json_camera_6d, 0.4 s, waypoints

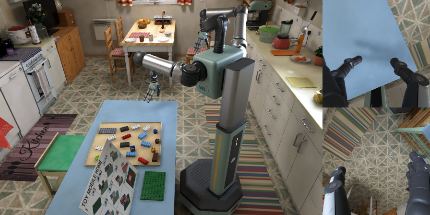R 365 -530 2049, 3 83 56, -76 38 -53, 126, tips 0 -75 145, 23 74 147, 0 74 147, -23 74 147. L -53 -92 1955, 3 82 57, 66 -44 61, 59, tips 0 39 145, 23 -103 129, 0 -37 147, -23 -103 129. Base. Camera 1112, -3 -83 -56
{"right": {"position": [0.365, -0.530, 2.049], "rotation": [0.649, 0.407, -0.643, -0.760, 0.381, -0.526], "gripper": 0.126, "thumb": [0.000, -0.075, 0.145], "index": [0.023, 0.074, 0.147], "middle": [0.000, 0.074, 0.147], "ring": [-0.023, 0.074, 0.147]}, "left": {"position": [-0.053, -0.092, 1.955], "rotation": [-0.749, -0.358, 0.557, 0.661, -0.442, 0.606], "gripper": 0.059, "thumb": [0.000, 0.039, 0.145], "index": [0.023, -0.103, 0.129], "middle": [0.000, -0.037, 0.147], "ring": [-0.023, -0.103, 0.129]}, "base": [0.000, 0.000, 0.000]}

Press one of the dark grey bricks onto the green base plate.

{"right": {"position": [0.365, -0.531, 2.049], "rotation": [0.648, 0.409, -0.642, -0.761, 0.379, -0.527], "gripper": 0.126, "thumb": [0.000, -0.075, 0.145], "index": [0.023, 0.074, 0.147], "middle": [0.000, 0.074, 0.147], "ring": [-0.023, 0.074, 0.147]}, "left": {"position": [-0.103, -0.052, 1.897], "rotation": [-0.985, -0.070, 0.156, 0.168, -0.560, 0.811], "gripper": 0.059, "thumb": [0.000, 0.040, 0.145], "index": [0.023, -0.103, 0.129], "middle": [0.000, -0.038, 0.147], "ring": [-0.023, -0.103, 0.129]}, "base": [0.000, 0.000, 0.000]}
